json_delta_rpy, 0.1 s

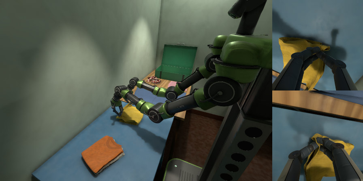R 699 -165 65, -14 -1 -99, -96 -23 14, 0, tips 0 -5 144, 12 3 146, -12 4 147. L 690 44 73, -21 -3 -98, 96 17 -21, 0, tips 0 5 145, 12 -2 146, -12 -3 148. Base. Camera 210 761 742, 37 -81 -46, -90 -43 2

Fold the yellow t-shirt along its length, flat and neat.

{}
